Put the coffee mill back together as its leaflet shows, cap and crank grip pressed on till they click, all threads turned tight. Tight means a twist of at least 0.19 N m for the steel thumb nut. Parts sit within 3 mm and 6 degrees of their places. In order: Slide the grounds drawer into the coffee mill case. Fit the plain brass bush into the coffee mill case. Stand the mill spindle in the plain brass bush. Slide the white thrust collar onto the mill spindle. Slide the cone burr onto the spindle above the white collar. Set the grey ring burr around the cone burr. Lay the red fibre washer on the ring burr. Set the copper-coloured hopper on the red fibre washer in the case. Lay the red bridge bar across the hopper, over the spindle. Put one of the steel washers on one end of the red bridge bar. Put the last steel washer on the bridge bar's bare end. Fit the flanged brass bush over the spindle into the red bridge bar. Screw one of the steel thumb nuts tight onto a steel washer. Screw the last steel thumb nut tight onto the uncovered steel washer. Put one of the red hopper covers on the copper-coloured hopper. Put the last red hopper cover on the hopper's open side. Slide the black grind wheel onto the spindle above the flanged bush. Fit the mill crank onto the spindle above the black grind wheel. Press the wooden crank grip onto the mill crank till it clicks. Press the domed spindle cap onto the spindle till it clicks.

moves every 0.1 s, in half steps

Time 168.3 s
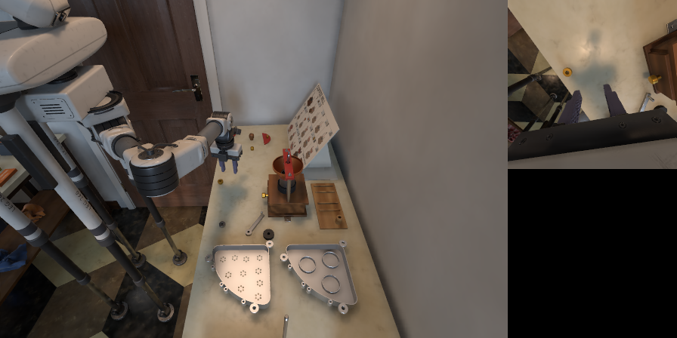C542 R469671436500600500596500472041e443593352

R441572535500470500500
R444568534501472502500
R459552526501478502500
R472532517500486500500
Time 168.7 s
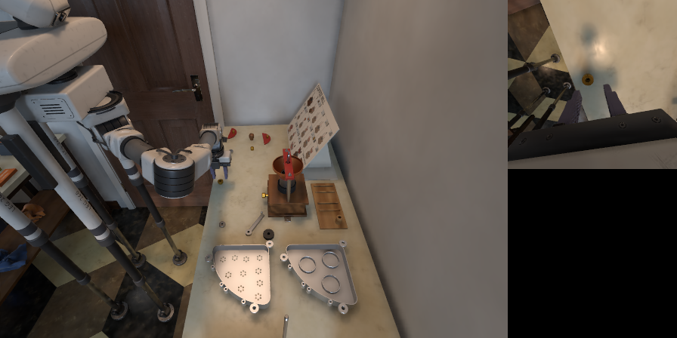C542 R456687444500600500600500495041e450601358

R486514508
hold
hold
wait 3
R502500499
